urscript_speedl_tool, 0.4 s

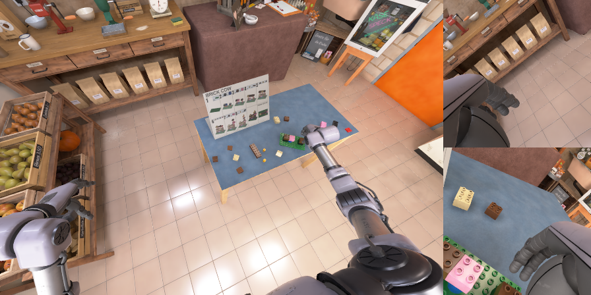R 501 768 478, -1 100 1, 26 0 96, 43, tips 15 17 124, 23 75 126, 5 75 126, -11 40 62, -27 38 56. L -457 535 80, 0 100 0, 39 0 -92, 96, tips 15 12 123, 26 -105 124, 5 -106 125, -16 -106 122, -40 -102 103. Base. Head -23 62. Camera 842, 0 88 47, 100 0 0

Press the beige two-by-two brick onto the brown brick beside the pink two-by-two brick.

speedl(in_tool([0.192, -0.105, -0.004, 0.00, 0.00, -0.62]), a=5) # right
rq_move(142) # right
set_thumb([0.000, 0.000, 0.000]) # right
set_index([0.000, 0.000, 0.000]) # right
set_middle([0.000, 0.000, 0.000]) # right
set_ring([0.000, 0.000, 0.003]) # right
set_little([0.000, 0.000, 0.003]) # right
speedl(in_tool([0.000, 0.000, 0.000, 0.00, 0.00, 0.00]), a=5) # left
rq_move(0) # left
set_thumb([0.000, 0.000, 0.000]) # left
set_index([0.000, 0.000, 0.000]) # left
set_middle([0.000, 0.000, 0.000]) # left
set_ring([0.000, 0.000, 0.000]) # left
set_little([0.000, 0.000, 0.000]) # left
set_base([0.000, 0.000, 0.000])
set_head([0.00, 0.00])
